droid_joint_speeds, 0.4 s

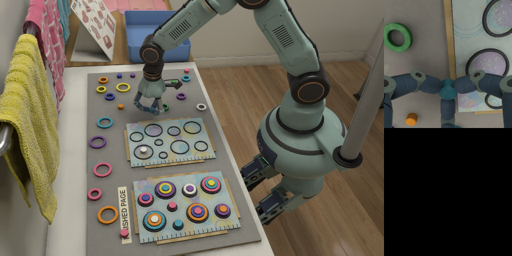R joints 21 25 104 5 41 -74, 437 -175 60, 1 -1 -100, 64 77 0, 17, tips 0 -17 132, 15 8 132, -14 8 132. Torso joints 212. Base. Camera 638 716 839, -28 -68 -68, -95 30 9

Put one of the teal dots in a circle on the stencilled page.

[-0.26, -0.01, 0.10, -0.05, -0.10, 0.70, 0.98, 0.000, 0.000, 0.000, 0.000, 0.000, 0.000, 0.000, 0.000, 0.000, 0.000, 0.000, 0.000, 0.000]
